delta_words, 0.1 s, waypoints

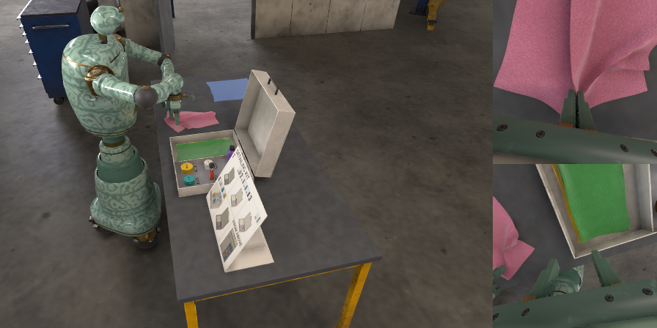R -340 990 1641, -1 100 0, 14 0 -99, 54. L -427 1128 1896, 0 100 0, 19 0 -98, 2. Base. Camera 1160, 1 61 79, 100 -1 0

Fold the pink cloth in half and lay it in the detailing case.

R away 1 tipaway 0 open 1 L right 5 near 14 cw 1 close 2 B499506510
